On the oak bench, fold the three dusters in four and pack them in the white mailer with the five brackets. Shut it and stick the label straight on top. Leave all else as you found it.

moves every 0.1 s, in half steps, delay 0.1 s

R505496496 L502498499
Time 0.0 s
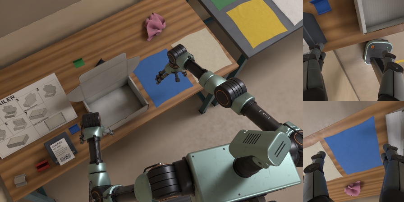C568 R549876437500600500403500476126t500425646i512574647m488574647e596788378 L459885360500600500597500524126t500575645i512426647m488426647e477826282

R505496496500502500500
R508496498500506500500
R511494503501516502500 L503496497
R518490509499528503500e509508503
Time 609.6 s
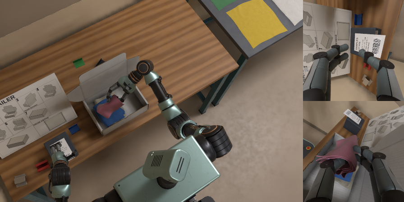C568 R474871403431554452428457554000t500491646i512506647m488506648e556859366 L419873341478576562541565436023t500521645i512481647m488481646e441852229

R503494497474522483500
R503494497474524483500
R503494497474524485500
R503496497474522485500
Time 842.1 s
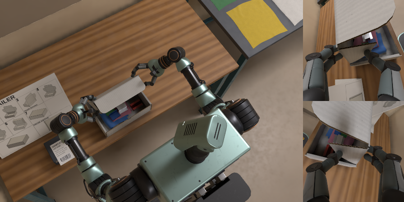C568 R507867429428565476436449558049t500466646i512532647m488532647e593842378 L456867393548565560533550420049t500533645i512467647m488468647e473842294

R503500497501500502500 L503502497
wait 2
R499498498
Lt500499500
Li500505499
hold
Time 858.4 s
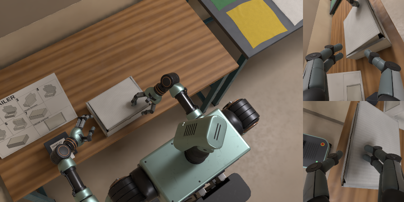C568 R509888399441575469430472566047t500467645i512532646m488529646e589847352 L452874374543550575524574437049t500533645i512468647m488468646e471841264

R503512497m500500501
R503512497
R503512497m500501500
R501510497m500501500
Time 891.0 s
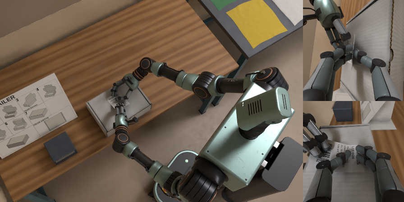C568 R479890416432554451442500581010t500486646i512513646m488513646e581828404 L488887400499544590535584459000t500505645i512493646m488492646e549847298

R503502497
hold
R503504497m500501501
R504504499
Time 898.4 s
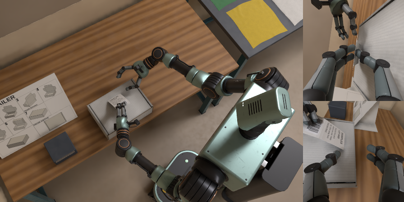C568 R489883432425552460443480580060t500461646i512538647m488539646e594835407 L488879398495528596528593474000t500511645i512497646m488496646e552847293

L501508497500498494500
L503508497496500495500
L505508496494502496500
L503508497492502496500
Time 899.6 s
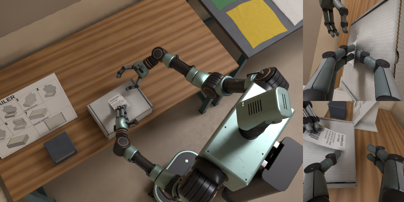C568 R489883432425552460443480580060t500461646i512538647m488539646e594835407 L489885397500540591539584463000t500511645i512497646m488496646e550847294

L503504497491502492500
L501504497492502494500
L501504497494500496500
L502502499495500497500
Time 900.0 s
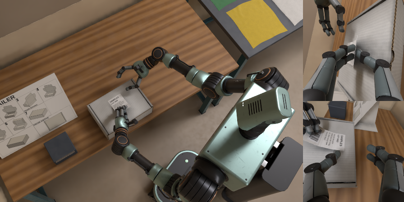C568 R489883432425552460443480580060t500461646i512538647m488539646e594835407 L489887396503546589543580457000t500511645i512497646m488496646e549847295

hold
hold
hold
hold
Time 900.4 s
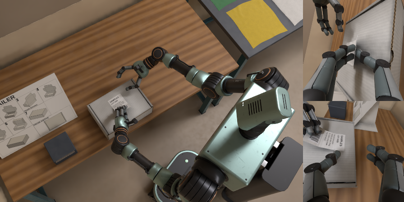C568 R489883432425552460443480580060t500461646i512538647m488539646e594835407 L489887396503547588543579456000t500511645i512497646m488496646e549847296

R501498496
R498498492
R492500488
R486500483
R482502478
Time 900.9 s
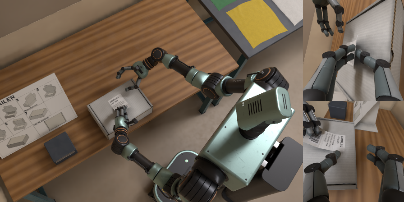C568 R488883431425552460443480580060t500461646i512538647m488539646e593835407 L489887396503547588543579456000t500511645i512497646m488496646e549847296

R482504477503500501500
R480506477
R482506478
R480506479
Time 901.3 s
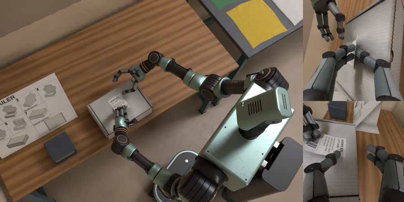C568 R484885427425552460443479580060t500461646i512538647m488539646e590834404 L489887396503547588543579456000t500511645i512497646m488496646e549847296

R480510479
R479512480
R479512480
R486514483
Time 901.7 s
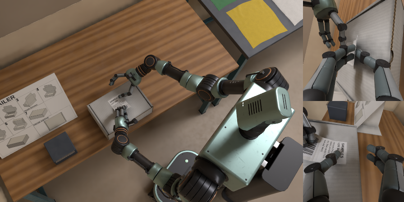C568 R479887423425552460443479580060t500461646i512538647m488539646e586832403 L489887396503547588543579456000t500511645i512497646m488496646e549847296

R492512490
R496510495
R499506498
R501502497
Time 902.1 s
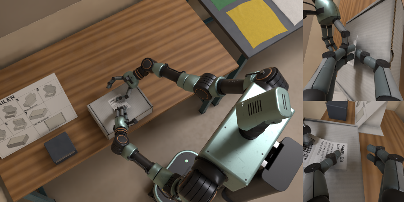C568 R477890421425552460443479580060t500461646i512538647m488539646e583830404 L489887396503547588543579456000t500511645i512497646m488496646e549847296

hold
hold
hold
R502500499
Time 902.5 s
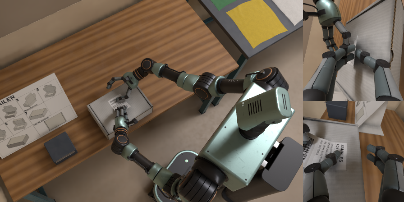C568 R476891421425552460443479580060t500461646i512538647m488539646e583829404 L489887396503547588543579456000t500511645i512497646m488496646e549847296

R502506499
R502510499 Lm500503498
R504514499
Rt500499500
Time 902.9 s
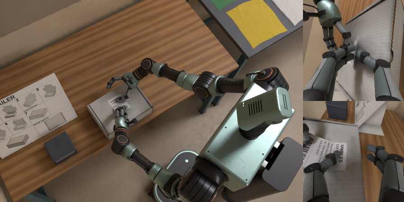C568 R476891421424551459443479580060t500462645i512538647m488539646e581828405 L489887396503547588543579456000t500511645i512498646m488496646e549847296

hold
hold
hold
hold
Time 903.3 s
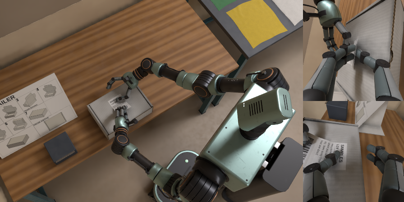C568 R476891421425551459443480580060t500461645i512538647m488539646e581827406 L489887396503547588543579456000t500511645i512497646m488496645e549847296

hold
Rt500498501
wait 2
Lt500498500i500501500m500502500
L502498499499500498500t500501500i500501500m500501500
Lt500502500i500499500m500498500
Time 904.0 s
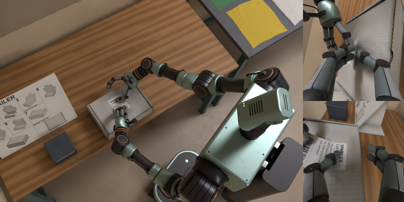C568 R476891421425551459443480580060t500461645i512538647m488539646e581827406 L489887396503547588543579456000t500511645i512497646m488495645e549847296

Lt500503500i500497500m500497500
Lt500504500i500495500m500496500
L502498499499502498500t500505500i500490500m500493500
Rt500498501 L501498497497502497500t500506500i500491500m500493500
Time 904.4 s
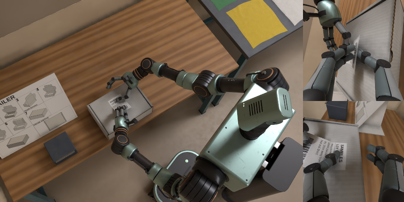C568 R476891421425551459443480580060t500461645i512538647m488539646e581827406 L489887396503548588544578456003t500514645i512495646m488493646e549847296

L503500497494500496500t500506501i500493501m500494501
L505500496494500494500i500496501
L506498494494502494500
L506498494492502494500t500503500
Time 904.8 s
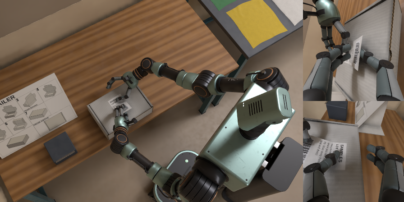C568 R476891421425551459443480580061t500460646i512538647m488539646e581827406 L489887396505551586546575453017t500520646i512486646m488486646e548847296

R505512496 L506500494492502494500t500502500i500499500
R505510496 L508498491491502492500
L509498489491500492500
L509500489492500494500
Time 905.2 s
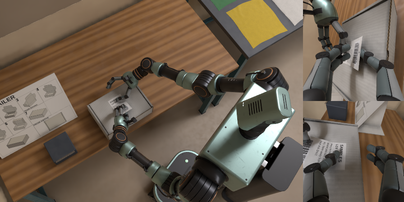C568 R476891421425551459443481580062t500460646i512538647m488539646e581828406 L490888395508554583548571449018t500521646i512485647m488486647e547847297

Rt500501500 L509500489494502494500t500500499
Rt500502500 L507500489494502496500
Rt500503500 L504500488495500497500t500498500
L504500492495500497500t500496500
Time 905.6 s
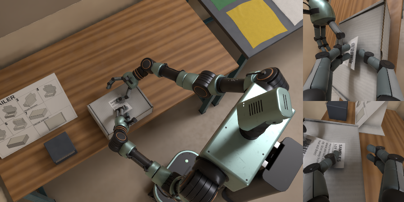C568 R476891420425551459443480580062t500459646i512538647m488539646e581828405 L492888393511558581550567445018t500521645i512485647m488486647e547847297

R503512501t500502500 L504500494497500497500t500496500
L503500495497500497500t500497500
Rt500503500 L504500494
L503498497
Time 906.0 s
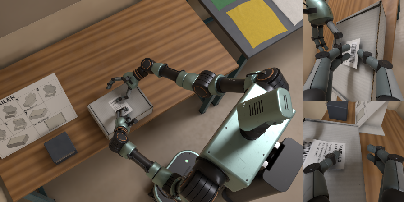C568 R476891420425551459443481580062t500460646i512538647m488539646e581827406 L493888392512560579552564444015t500517645i512485647m488486647e548847296

hold
L500500500
Rt500503500
hold
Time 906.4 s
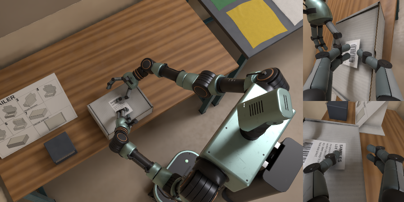C568 R476891420425551459443481580061t500460646i512538647m488539646e581827406 L493888391512560579552564443014t500516645i512485647m488486647e548847296

hold
Rt500503500
L498500501
Rt500503500
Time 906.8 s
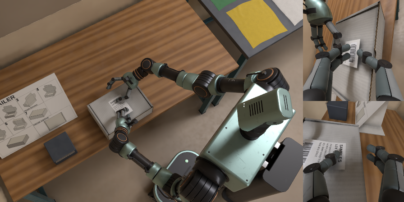C568 R476891420425551459443481580061t500460645i512538647m488539646e581827406 L493888391512560579552564443014t500516645i512485647m488486647e548847296

L498500501
hold
Rt500503500
hold
L501496497
L503490495
Rt500503500 L503480489
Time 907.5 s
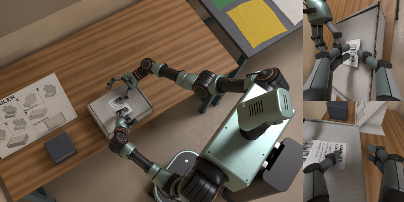C568 R476891420425551459443481580061t500461645i512538647m488539646e581827406 L493888391512560579552564443014t500516645i512485647m488486647e548847296

L500472481
R503512501 L500470475498502501500
L499470471496502501500
L494470470494502500500
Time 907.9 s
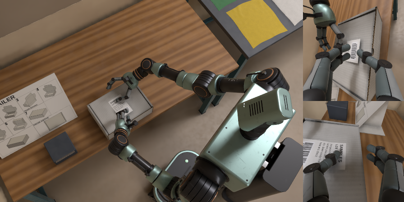C568 R476891420425551459443481580060t500461645i512538647m488539646e581827406 L493882387512561578551564442014t500516645i512485647m488486647e548847292

R503512503t500503501 L491472465492502501500
L488474464492504502500
L486476463492504502500
L481478462494502500500
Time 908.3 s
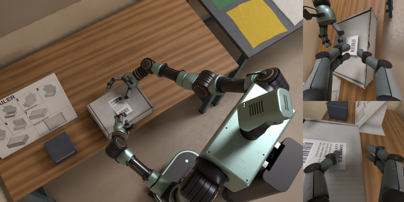C568 R476891420425551459443481580060t500461646i512538647m488539646e581827406 L491876378513566574549561438014t500516645i512485647m488486647e545847286

Rt500503500 L478480459494502500500
L479484461494502500500
L479488467494502502500
L484494476494502502500
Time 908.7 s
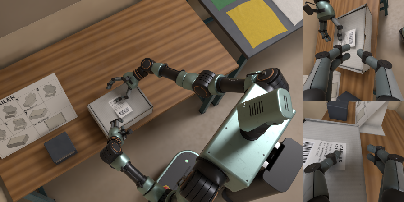C568 R476891420425551459443481580060t500461646i512538647m488539646e581827406 L486873370513569571548558434014t500516645i512485647m488486647e538846278

L489496485
hold
hold
Rt500502500
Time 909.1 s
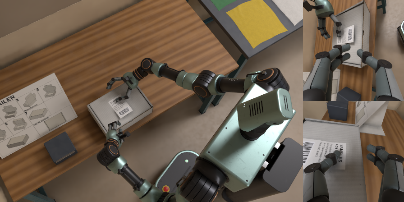C568 R476891420425551458443481580060t500461646i512538647m488539646e581827406 L485872368514570570547557433014t500516645i512485647m488486647e536845276

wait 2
R504510501
R506508498
R507506496
R510506492t500502499
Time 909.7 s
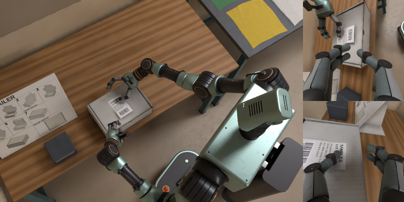C568 R477891420425552459443480580060t500462646i512538647m488539646e581828405 L485872368514570570547557433014t500516645i512485647m488486647e536845277

R513506489
R515506489503500503500t500499500
R517504488t500496501
R517504486503500501500t500494501
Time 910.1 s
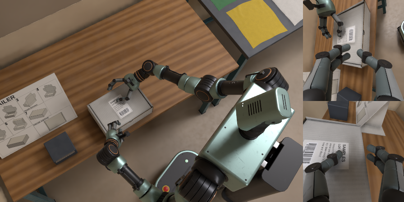C568 R478891418424551460444479580055t500467644i512538647m488539646e584831402 L484872368514570570547557433014t500516645i512485647m488486647e536845276

R517506486t500493501
R513506487t500492501
R511508490t500492501
Rt500491501
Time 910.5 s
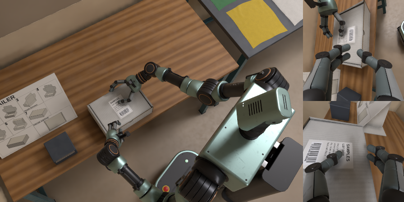C568 R480891416424551460444478580056t500465645i512538647m488539646e588835399 L485872368514570570547557433014t500516645i512485647m488486647e536845276

R507508496502500499500t500490501
hold
Rt500489501
Rt500489501
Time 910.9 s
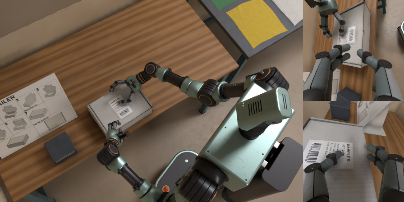C568 R480891416423551461444478580057t500464645i512538647m488539646e588835398 L485872368514570570547557433014t500516645i512485647m488486647e536845276

Rt500488501
Rt500488501 L506502498
Rt500488501 L510506497503500501500
Rt500487501 L517514494506500504500
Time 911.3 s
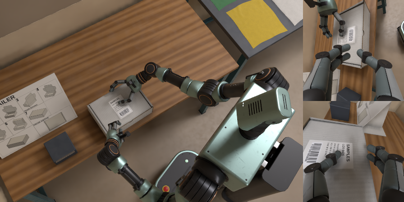C568 R480891416423551461444478580058t500463645i512538647m488539646e588835398 L485873368513570570547558433014t500516645i512485647m488486647e537845276

L524522490508500506500
R508508493 L530528490511500507500
L534532493511500507500
Rt500488500 L535534497511500507500
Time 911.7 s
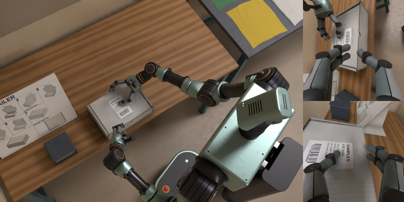C568 R480891416423551461444478580061t500461646i512538647m488539646e588835398 L490878366511566574545564437014t500516645i512485647m488486647e543846272

Rt500489500 L531534498511500509500
L530534501511500509500
L528534503511500507500
R507508496t500491500 L527534506511500507500
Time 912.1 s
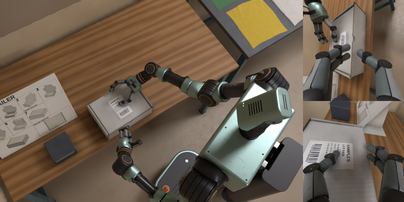C568 R480891416423551461444478580062t500459646i512538647m488539646e588835398 L497886367507560580540572443014t500516645i512485647m488486647e554846269

L526536508511500509500
Rt500492500 L525536511511500509500
L523536513514500510500
Rt500493500 L522536516514500512500
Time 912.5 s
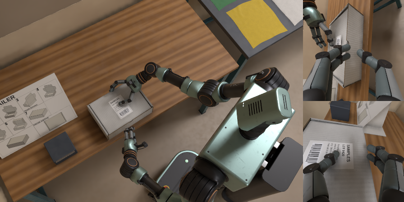C568 R480891416423551461444478580063t500459646i512538647m488539646e588835398 L502894369503553585535579450014t500516645i512485647m488486647e561846271

L519536519514500510500
Rt500494500 L518536522514500510500
L514534523514498510500
Rt500494500 L512528523511500509500
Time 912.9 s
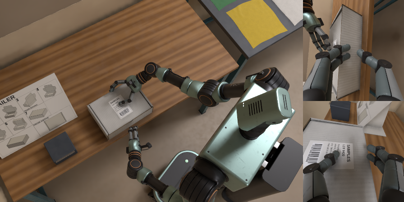C568 R480891416423551461444478580062t500459645i512538647m488539646e588835398 L505900373500545589530585457014t500516645i512485647m488486647e564847274

Rt500495500 L506518523508500506500
L502510518
L502506512
L500502506
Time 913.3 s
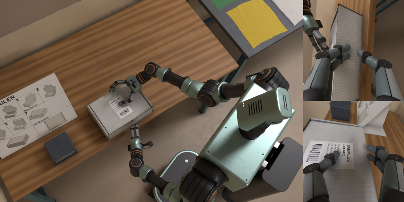C568 R480891416423551461444478580062t500459645i512538647m488539646e588835398 L506904378498540592527588462014t500516645i512485647m488486647e564847279

Rt500495501
Rt500496501
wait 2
Rt500496500
L501498497
Rt500497500
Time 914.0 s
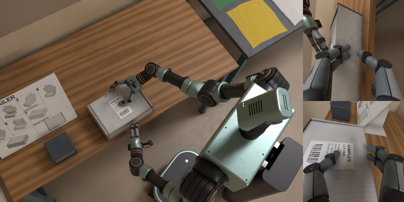C568 R480891416423551460444478580061t500460646i512538647m488539646e588835398 L506904378498540592527588462014t500516645i512485647m488486647e563847280

hold
L502498499
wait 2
Rt500497501 L501498502
L497500505
L496500508
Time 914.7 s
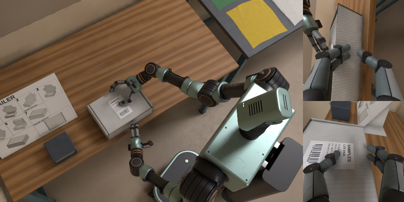C568 R480891416424551460444478580061t500461645i512538647m488539646e588835398 L506904378498540592527588462014t500516645i512485647m488486647e564847280

L496500506
Rt500497500 L497500505
hold
L499498503
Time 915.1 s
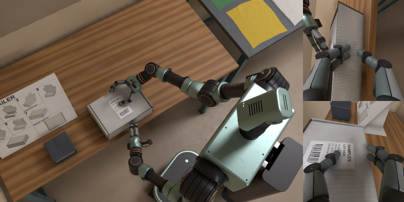C568 R480891416424551460444478580061t500461646i512538647m488539646e588835398 L505905380498540592527588462014t500516645i512485647m488486647e562847281

Rt500498500 L499498503
L499498503
L499498503
hold
